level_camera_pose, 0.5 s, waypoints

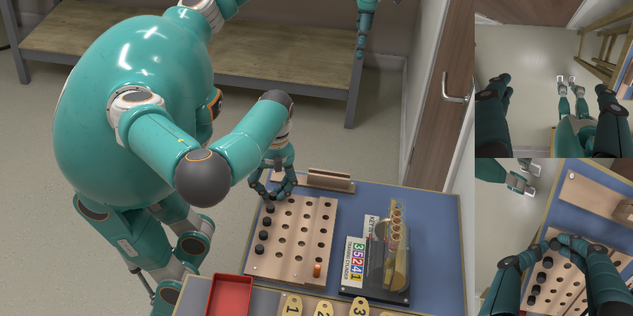R 82 956 1004, 1 100 0, 98 -1 18, 12, tips 0 -15 146, 12 14 147, -12 15 147. L 315 771 1367, 0 100 0, -22 0 -98, 126, tips 0 75 145, 12 -74 147, -12 -74 147. Base. Camera 974, 0 65 76, 100 0 0
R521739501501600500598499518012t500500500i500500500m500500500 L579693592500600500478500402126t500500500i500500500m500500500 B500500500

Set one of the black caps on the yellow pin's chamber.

R523729498502600500598498518000t500506498i500496498m500495499
